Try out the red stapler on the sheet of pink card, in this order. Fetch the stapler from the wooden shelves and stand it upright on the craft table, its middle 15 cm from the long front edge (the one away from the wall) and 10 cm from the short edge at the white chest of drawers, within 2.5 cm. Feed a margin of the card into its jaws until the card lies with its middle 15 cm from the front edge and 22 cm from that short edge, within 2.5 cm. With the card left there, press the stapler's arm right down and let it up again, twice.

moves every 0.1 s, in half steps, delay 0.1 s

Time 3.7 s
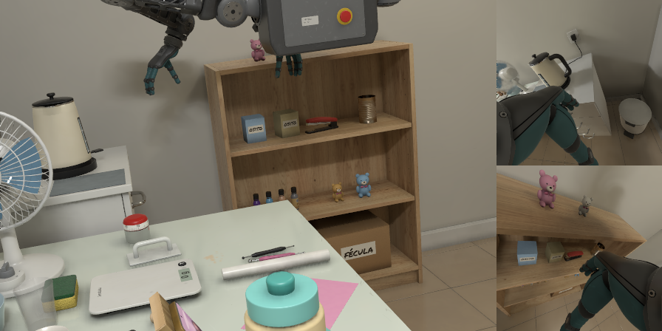C516 R526576796487599496552510585096t515488623i521606624m504606625r487607622e592504823 L418570772501599517579489560096t515512623i521394624m504394625r487393622e409487701

hold
R500496500 L500496500
R500484500e500484500 L500484500e500484500
R500466500e500466500 L500466500e500466500
R500452500e500452500 L500450500e500452500
R500444500e502448499 L500444500e501446498
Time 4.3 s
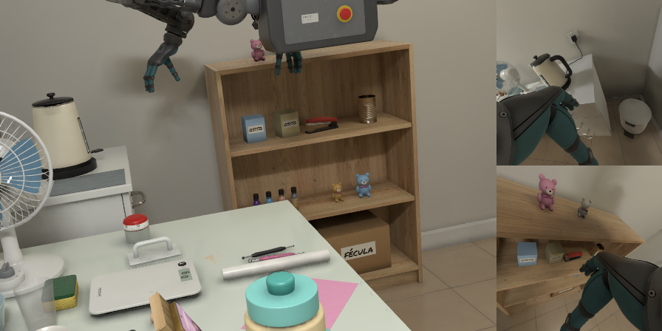C516 R526572796486599496552510585096t515488623i521606624m504606625r487607622e592501823 L418567772501599517579489560096t515512623i521394624m504394625r487393622e409484701

R500446500e502448499 L500446500e501448498
R500450500e500452500 L500450500e502452499
R500456500e500456500 L500456500e500456500
R500456500e500456500 L500456500e500456500
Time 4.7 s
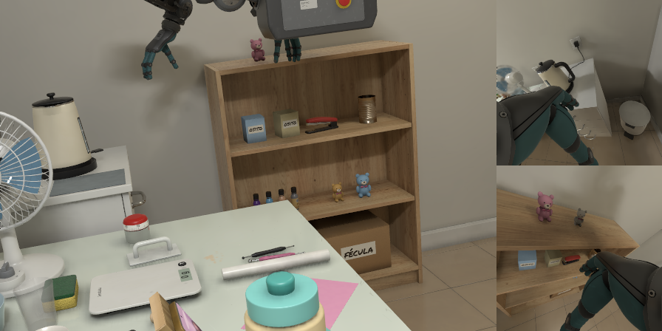C516 R526561796486599496552510585096t515488623i521606624m504606625r487607622e592491823 L418556772501599517579489560096t515512623i521394624m504394625r487393622e409474700

R500458500e500456500 L500458500e500458500
R500464500e500460500 L500464500e499462502
R500476500e498470501 L500478500e497472505
hold
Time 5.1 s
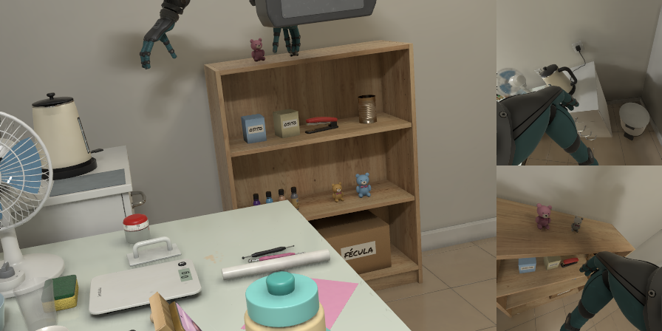C516 R526553796486599496552510585096t515488623i521606624m504606625r487607622e592482823 L418548772501599517579489560096t515512623i521394624m504394625r487393622e409465700

R500500500
hold
hold
hold
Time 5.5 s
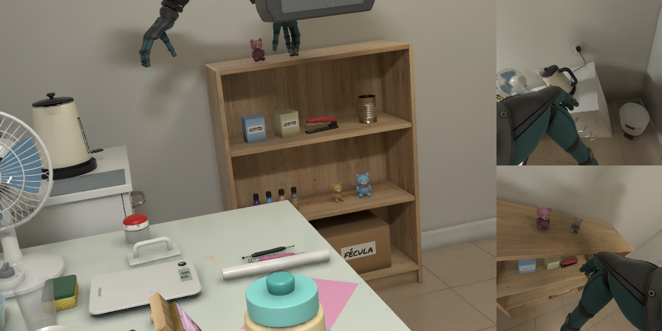C516 R526552796486599496552510585096t515488623i521606624m504606625r487607622e592480823 L418547772501599517579489560096t515512623i521394624m504394625r487393622e409464701

hold
R499500498
R500502494496502501500
R499506488492504502500
R500510484486506502500
R500512477482506503500
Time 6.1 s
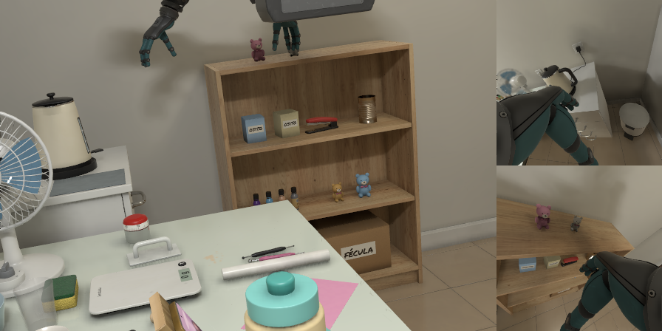C516 R526552795486599494553513584096t515488623i521606624m504606625r487607622e592481823 L418547772501599517579489560096t515512623i521394624m504394625r487393622e409464701

R498512471476510504500
R498514463472512504500
R497514457468514505500e515544502
R497514451464516506500e516552500
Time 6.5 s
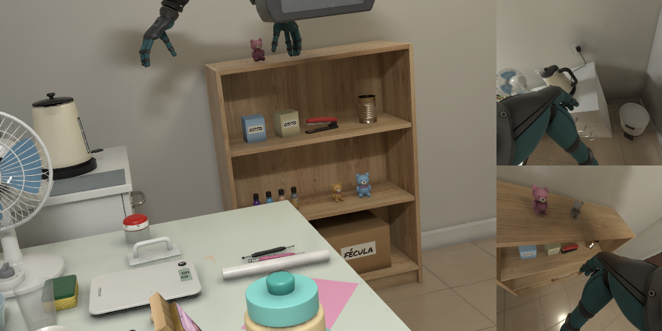C516 R525555788483596480558526577096t515488623i521606624m504606625r487607622e594486824 L418547772501599517579489560096t515512623i521394624m504394625r487393622e409464701

R495512445460518505500e520560499
R494508441455520504500e522562496
R491504438452524505500e525566493
R491498438447526504500e528568490 L500500500
